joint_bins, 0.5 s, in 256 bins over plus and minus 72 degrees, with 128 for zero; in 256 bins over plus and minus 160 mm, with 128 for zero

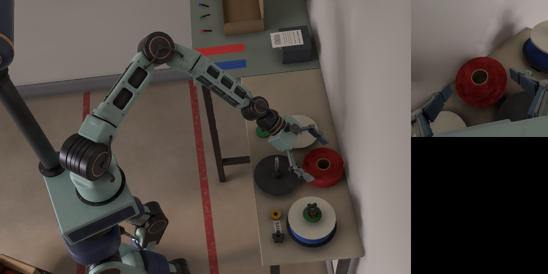R joints -35 71 -49 96 -12 3 -97, 683 -160 850, 49 -58 -65, -76 -65 1, 138. Torso joints 374. Camera 122 -928 2346, 15 56 -81, 90 -41 -12

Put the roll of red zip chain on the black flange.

133 135 130 121 129 127 130 255 128
